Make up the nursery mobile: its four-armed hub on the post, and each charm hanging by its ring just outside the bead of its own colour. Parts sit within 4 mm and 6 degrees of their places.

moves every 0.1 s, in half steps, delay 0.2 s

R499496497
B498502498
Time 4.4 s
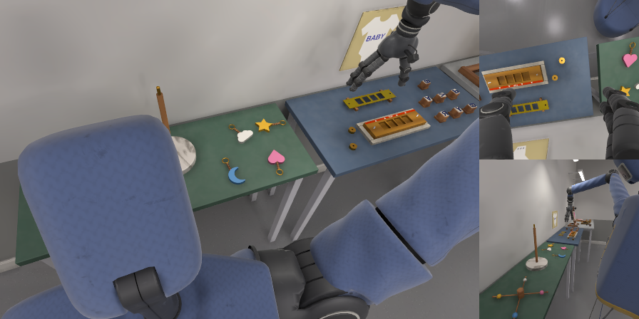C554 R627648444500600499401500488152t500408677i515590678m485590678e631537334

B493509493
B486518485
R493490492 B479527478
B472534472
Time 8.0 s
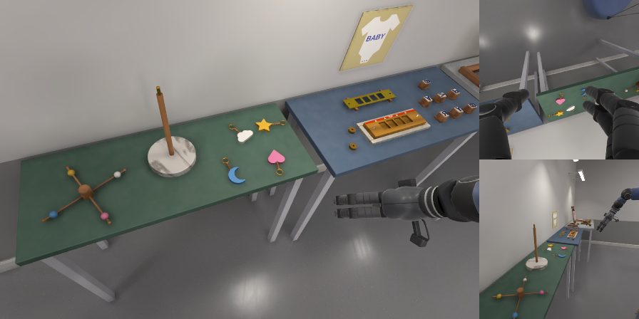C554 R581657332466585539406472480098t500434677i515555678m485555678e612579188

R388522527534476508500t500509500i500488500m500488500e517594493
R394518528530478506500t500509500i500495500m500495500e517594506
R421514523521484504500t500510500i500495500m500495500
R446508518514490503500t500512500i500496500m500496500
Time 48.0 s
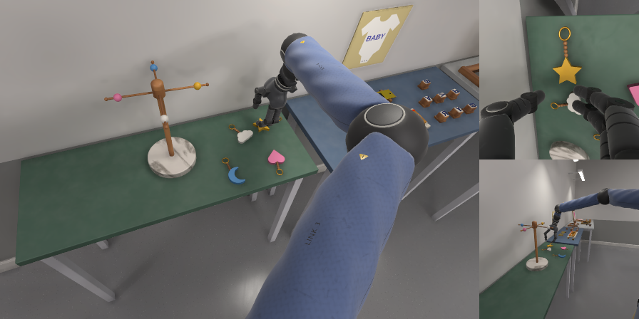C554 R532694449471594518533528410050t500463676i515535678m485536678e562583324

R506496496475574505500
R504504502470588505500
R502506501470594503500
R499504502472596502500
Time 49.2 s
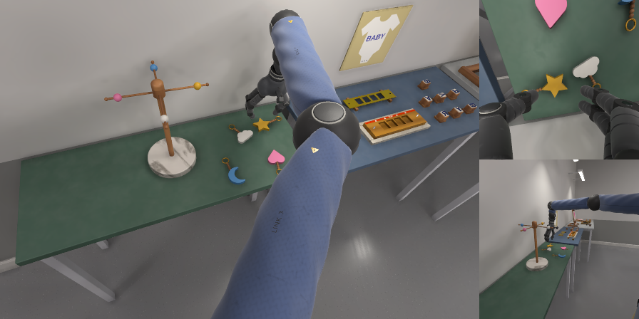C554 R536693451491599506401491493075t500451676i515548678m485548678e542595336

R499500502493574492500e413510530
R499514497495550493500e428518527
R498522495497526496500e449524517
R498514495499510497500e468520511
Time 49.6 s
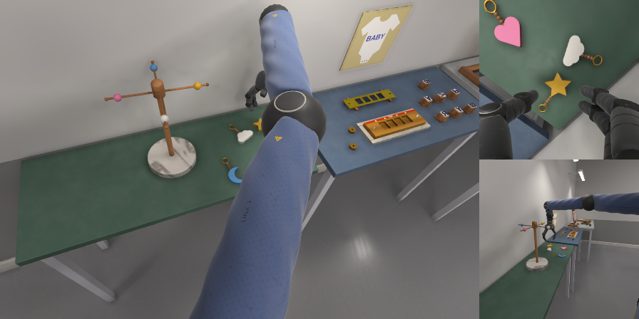C554 R537693452498600501417498555075t500451676i515548678m485548678e528595342

R498502495e478510509
R496500491501500498500e482516504
Re485516504
hold
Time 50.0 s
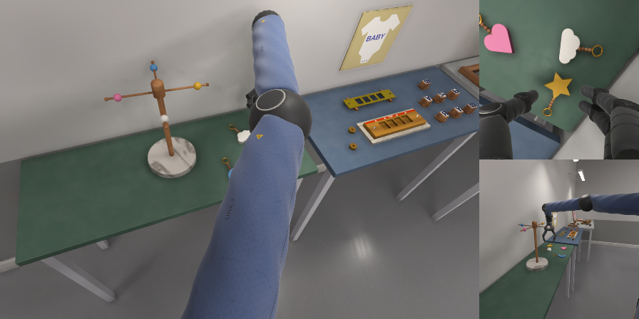C554 R537696453500600500424500565075t500451676i515548678m485548678e523596344

hold
hold
hold
hold
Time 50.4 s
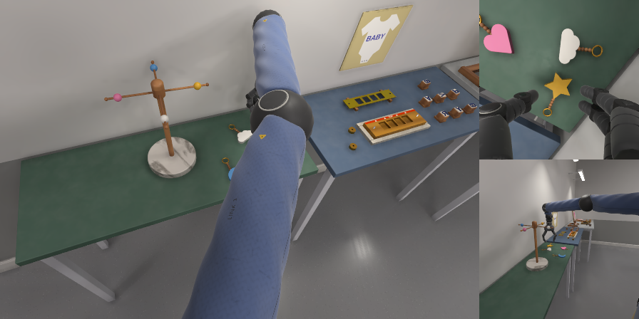C554 R537696453500600500424500565075t500451676i515548678m485548678e524596344

R494498490
hold
hold
hold
R498510490500502500500e485516504
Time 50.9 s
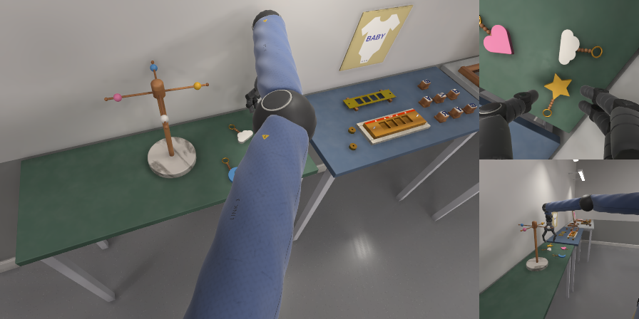C554 R537696452500600500424500565075t500451676i515548678m485548678e525595343

R498524490e490514502
R501540489500502500500e493518501
R500548491500502500500e487528504
R499544493500502500500
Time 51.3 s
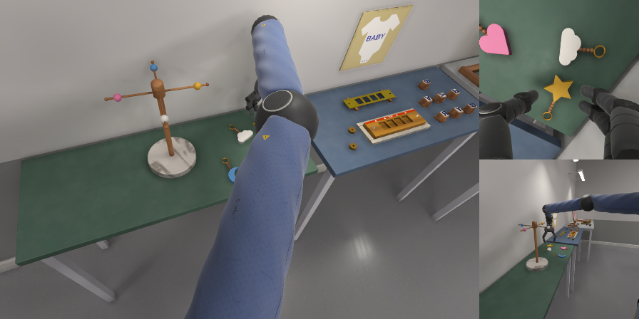C554 R537700452500600500425500566075t500451676i515548678m485548678e526595343

R496536494
R496522494
R496512494
hold
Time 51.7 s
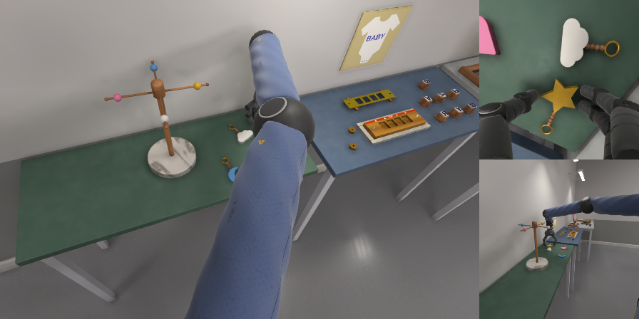C554 R537710451500600499426500567075t500451676i515548678m485548678e526600343

Ri500501501
R498504495m500500501
hold
hold
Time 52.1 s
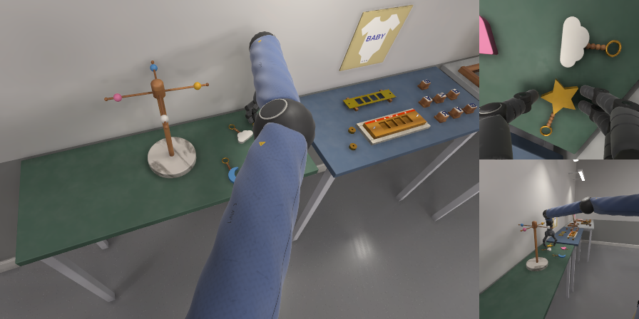C554 R537710451500600500425500567074t500451676i515547678m485548678e526600343

Rt500500501
Rt500504500i500496500m500496500
R500500496t500512500i500489500m500489500
R502496496t500504500i500497500m500497500
R500500496t500509499i500493499m500493499
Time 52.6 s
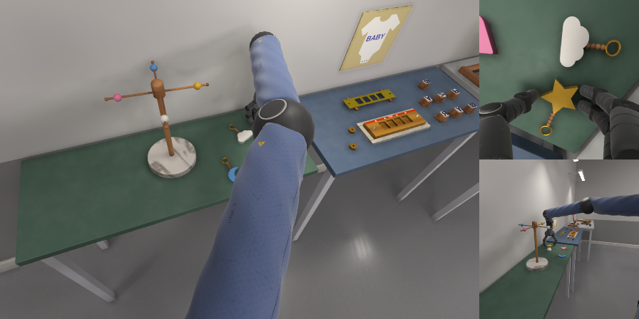C554 R537710451499600500425500567074t500451677i515547678m485548678e526601343

R496506494t500512498i500491499m500490499
R497508492
Rt500512498i500490499m500490499
Rt500512498m500490499
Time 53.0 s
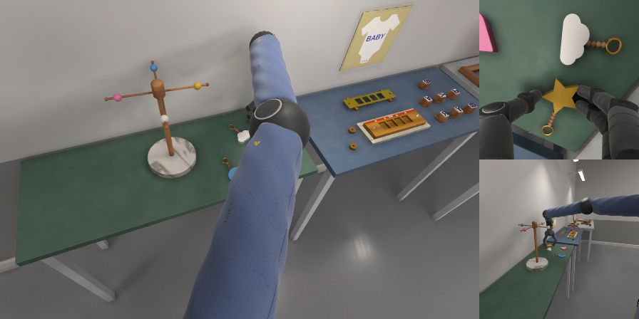C554 R538710452500600500425500567061t500457676i515541678m485542678e524601344

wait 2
R497498492
R496484491499498502500
R492450489504486511500
R485418486507470521500
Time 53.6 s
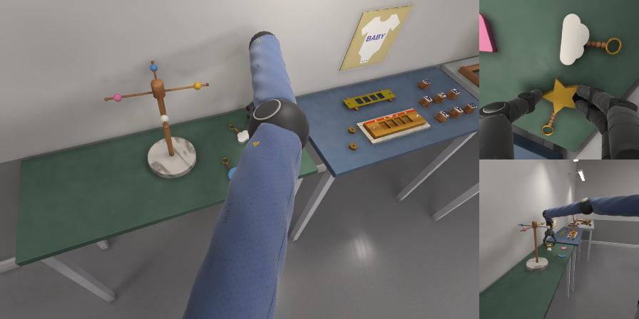C554 R538710452500600500425500567060t500458676i515540678m485541678e524601344

R480418477513454533500
R471438472516444539500
R472450471523440543500
R465454467531434545500e592494445
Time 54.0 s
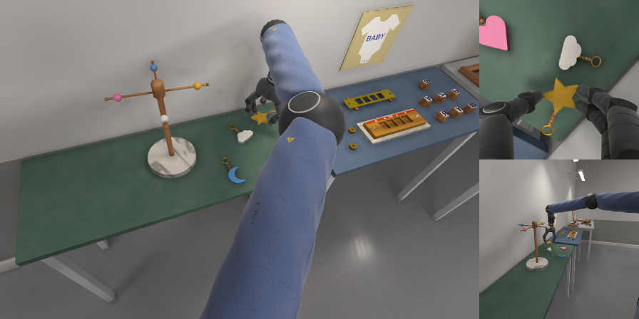C554 R535698450485599504414485549060t500458676i515540678m485541678e540591337

R463454462538430546500e586506444
R460454460544428546500e579518450
R460460455550428547500e569530452
R459452457556430548500
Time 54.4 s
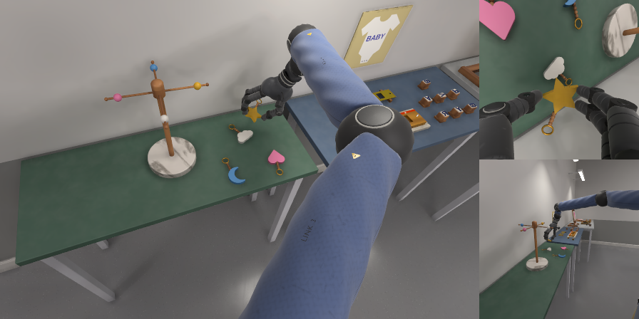C554 R527687444452588508412452498060t500458676i515540678m485541678e562587325

R458454454562434546500
R457454456566438546500
R459454457570442548500
R457452461572446549500
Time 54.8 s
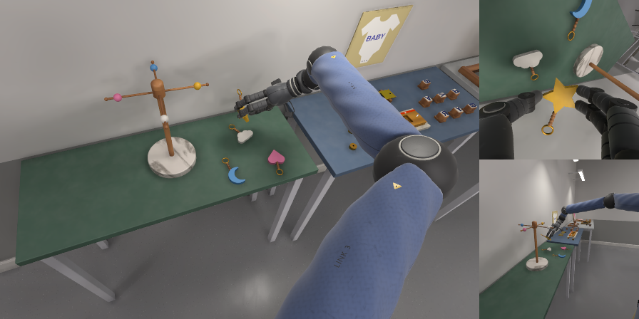C554 R517678435423563506448443437060t500458676i515540678m485541678e576592313

R459450462572450552500
R458448463572452554500
R461452467567458554500
R462456472557466551500
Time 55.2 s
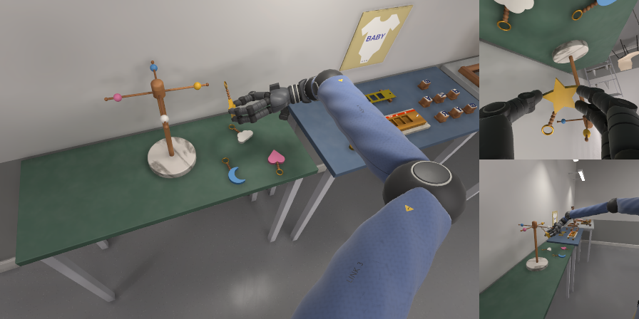C554 R508667426405532496497477403060t500458676i515540678m485541678e582602308

R464468478542476541500
R468480484525486526500
R476488490511492514500
hold
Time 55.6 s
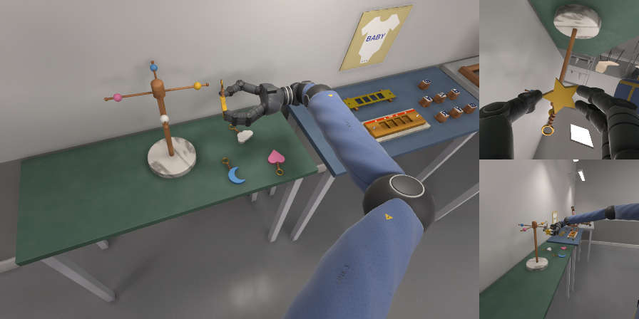C554 R500658420403504478522523405060t500458676i515540678m485541678e578615311

R493498496
hold
hold
hold
